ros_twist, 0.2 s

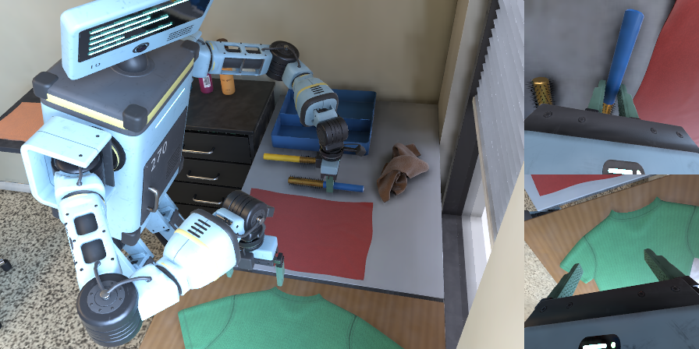R 397 -241 147, 1 0 -100, 100 1 1, 110. L 491 228 19, -1 0 -100, 3 -100 0, 23. Base. Camera 670 -860 1038, -26 71 -66, 96 27 -8

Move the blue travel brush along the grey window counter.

right_twist: {linear: {x: 0.000, y: 0.000, z: 0.000}, angular: {x: 0.00, y: 0.00, z: 0.00}}
right_gripper: {position: 0.110}
left_twist: {linear: {x: 0.000, y: 0.000, z: 0.000}, angular: {x: 0.00, y: 0.00, z: 0.00}}
left_gripper: {position: 0.000}
cmd_vel: {linear: {x: 0.000, y: 0.000}, angular: {z: 0.00}}
